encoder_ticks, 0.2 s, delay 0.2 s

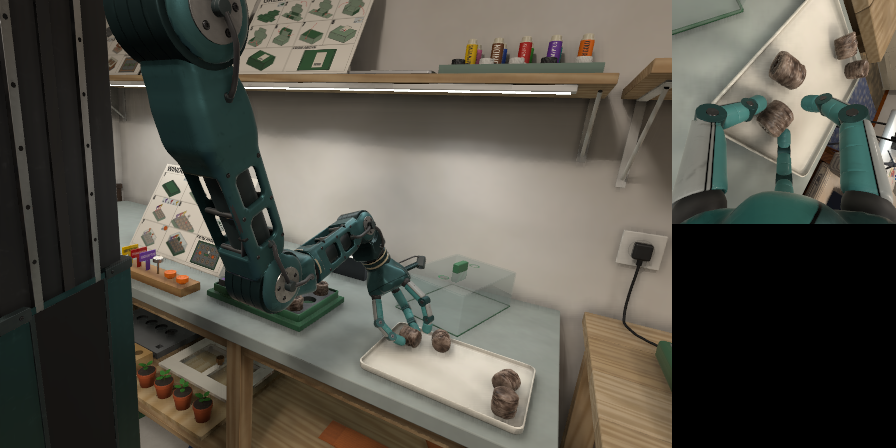R joints -64 17 87 -22 -73 148, 393 329 36, 53 -39 -75, -21 -92 33, 47, tips 0 -32 153, 28 16 152, -28 16 153. Torso joints 727. Base. Camera 289 -395 421, -9 97 -24, 99 12 7
1324,2240,3036,1801,1223,3731,47,0,-32,153,28,16,152,-28,16,153,727,0,0,2048

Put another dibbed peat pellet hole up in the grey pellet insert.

1235,2266,2895,1585,1253,3824,47,0,-32,152,28,15,152,-27,16,152,727,0,0,2048
